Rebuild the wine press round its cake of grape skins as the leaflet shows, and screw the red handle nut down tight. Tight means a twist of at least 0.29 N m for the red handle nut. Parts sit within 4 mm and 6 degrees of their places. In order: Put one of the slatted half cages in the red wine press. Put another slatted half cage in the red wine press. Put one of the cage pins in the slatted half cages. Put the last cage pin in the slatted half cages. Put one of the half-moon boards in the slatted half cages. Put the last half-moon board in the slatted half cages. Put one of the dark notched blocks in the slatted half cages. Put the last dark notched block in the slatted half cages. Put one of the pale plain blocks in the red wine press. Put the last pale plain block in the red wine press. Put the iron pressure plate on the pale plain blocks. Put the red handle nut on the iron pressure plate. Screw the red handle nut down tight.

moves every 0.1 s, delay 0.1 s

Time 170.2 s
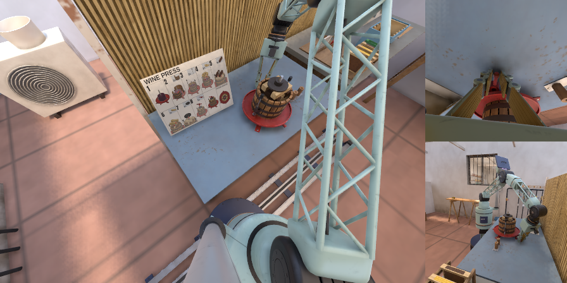C564 R581662431487591460595500470017e577525364 E531564

hold
hold
hold
hold
R503499504
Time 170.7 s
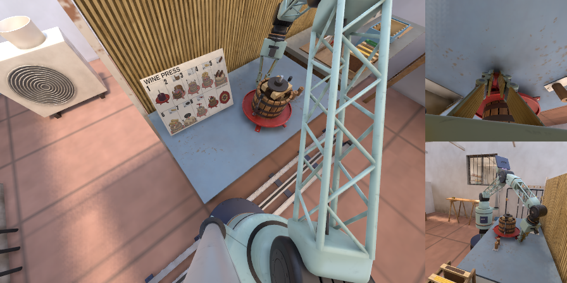C564 R581662431487591460595500470016e577525364 E531564

R507499509
R509499512
R511500513
R511500513
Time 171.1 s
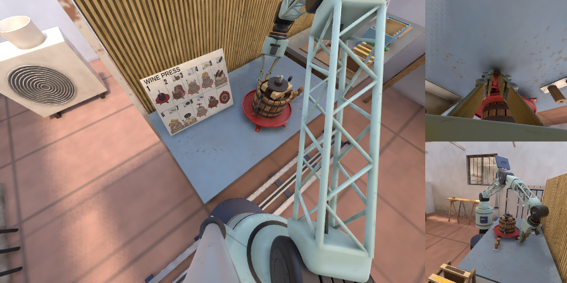C564 R584661435487591460595500470016e579530366 E531564

R511500513
R510501512
R509501512
R507501510
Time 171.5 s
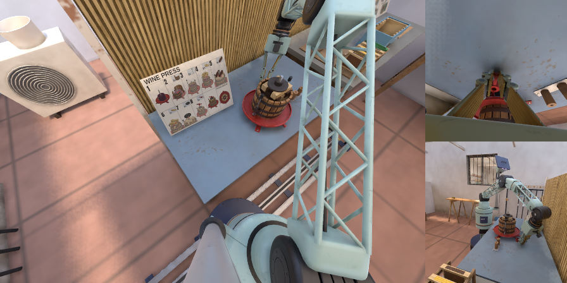C564 R589661441487590459595500470016e581538368 E531564

R505502507
hold
R501501501
hold
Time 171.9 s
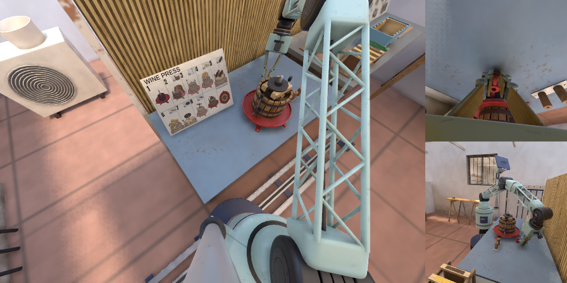C564 R590662442487591460595500470016e582540369 E531564

hold
R500500500500499500517
hold
R500500500501500500500
hold
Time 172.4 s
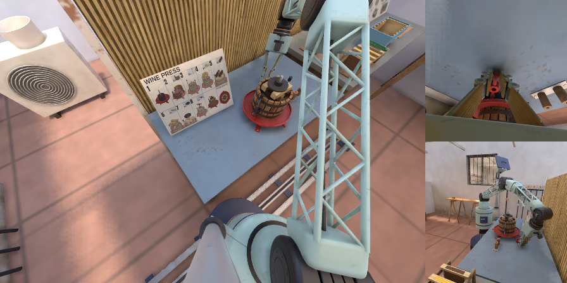C564 R590662442487591460596500470033e582540369 E531564

hold
hold
hold
hold
R500492500
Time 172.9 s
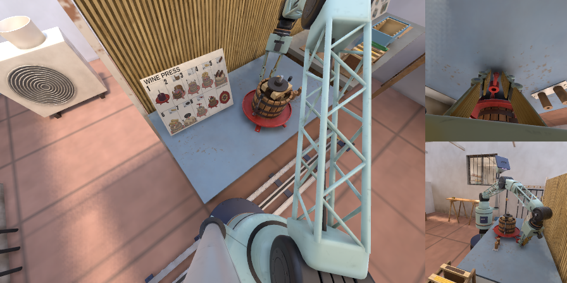C564 R590662442487591460595500470033e582539369 E531564

R500484500
R499474497502500499500
R498471494505500498509
R497473490508500497500
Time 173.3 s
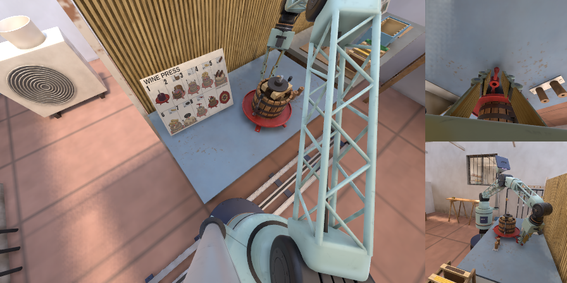C564 R590652441488592464595500470033e581529365 E531564

R496481487510500497520
R495487485512500496500
R495489484514500495512
R495491484514500495500
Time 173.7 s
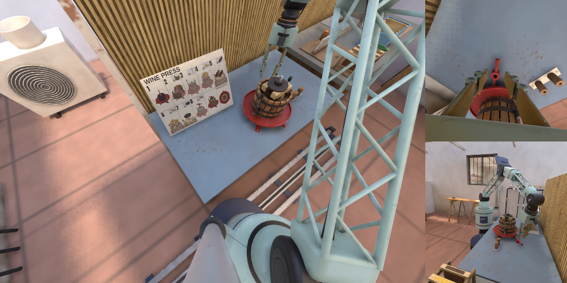C564 R588646435494598480595500470059e577504352 E531564

R496493484513499496500
R497497486511499497500
R497500489509500497500
R498505493505500498500
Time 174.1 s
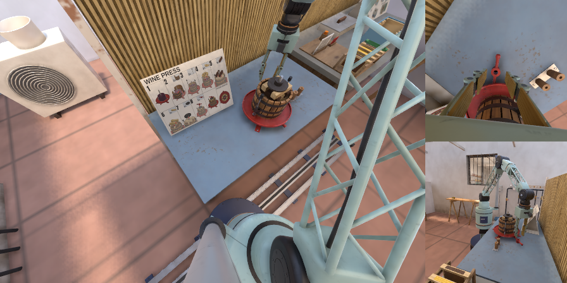C564 R586645429499600497596500471058e573487340 E531564

R498506496503500499500
hold
hold
hold
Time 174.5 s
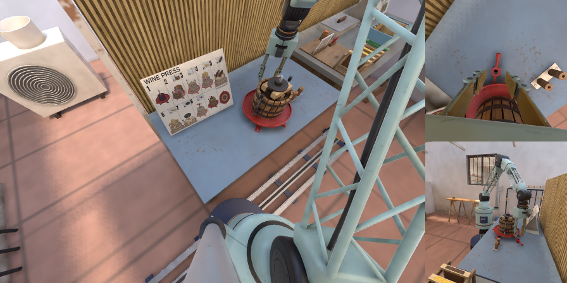C564 R586647428500600500596500471058e573486339 E531564

hold
hold
R500506499
R500513499
R500520500
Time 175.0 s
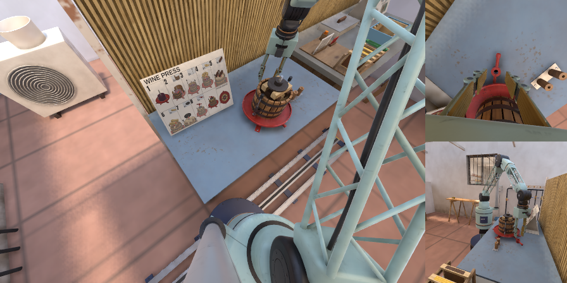C564 R586648428500600500596500471058e573487340 E531564

R500523500500501500500
R500524500
R500521500
R500515500
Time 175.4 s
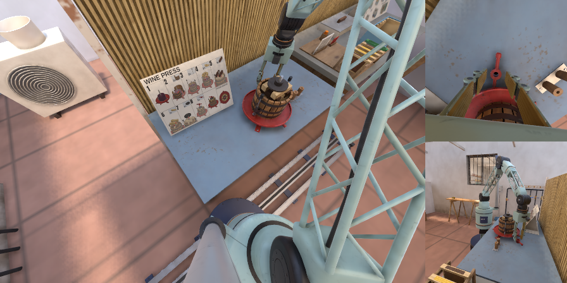C564 R586658428500600499595500470058e574493344 E531564

R500511500
hold
R500501500
hold
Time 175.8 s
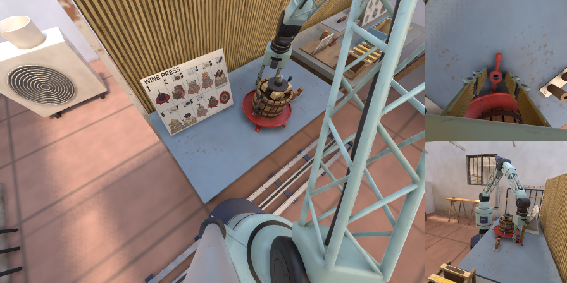C564 R586662428500600500595500470059e574494346 E531564

R500500500500500500465
hold
hold
hold
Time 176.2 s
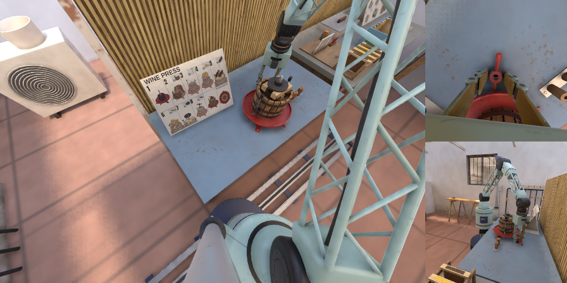C564 R586662428500600500595500470038e574494346 E531564

hold
hold
hold
hold
R500500508
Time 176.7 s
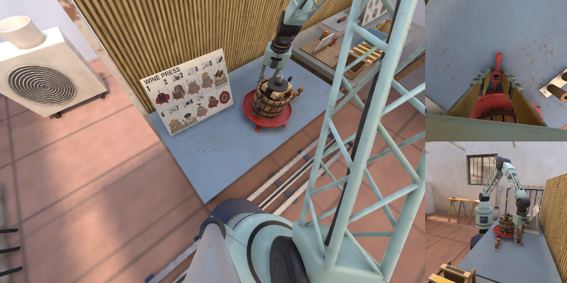C564 R586662428500600500595500470035e574494346 E531564

R501499516
R502496521
R502490520
R501476513
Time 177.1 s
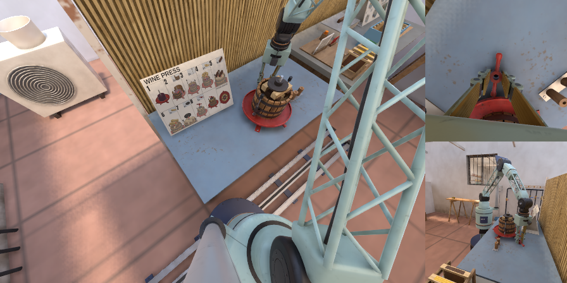C564 R586661434500600498595500470035e574498349 E531564

R500461503
R499446494
R499440489
R499437483499501500500
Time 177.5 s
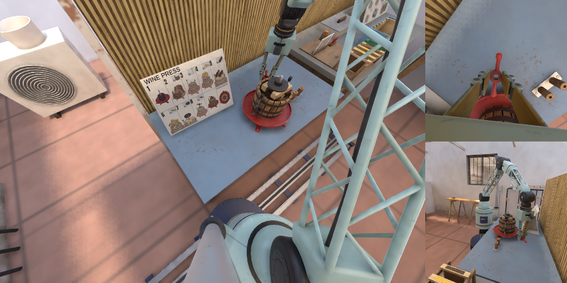C564 R586643435500600501595500470035e572486339 E531564

R498438478
R497441472498502500500
R497443467498503500500
R496447462498503501500
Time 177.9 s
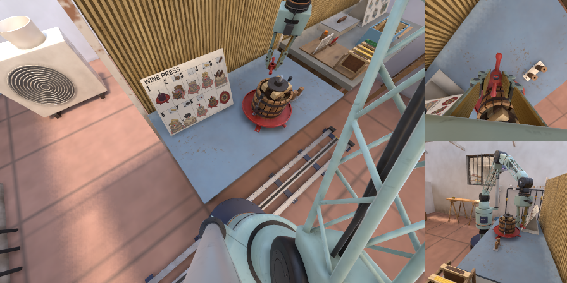C564 R585617425501600502595500467035e570469322 E531564

R496450458498502501500
R496455453498503500500
R495460449497504500500
R495470446497503501500
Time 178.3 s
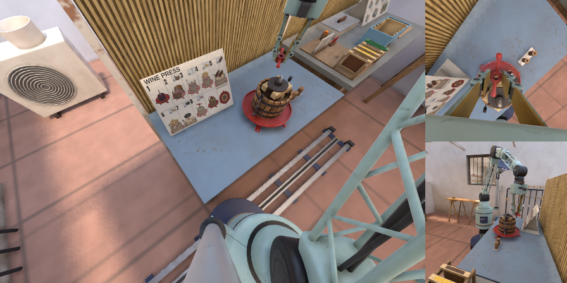C564 R583597406501600503593500463035e567453300 E531564

R495483446497503501500
R496502457497503501500
R497516472497502500500
R499521487
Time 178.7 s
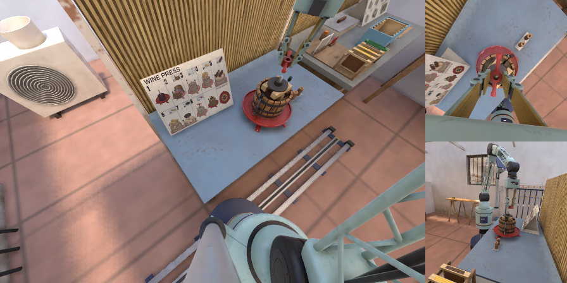C564 R581593387500600502591501460035e566446286 E531564

R500515495
hold
hold
R500499499
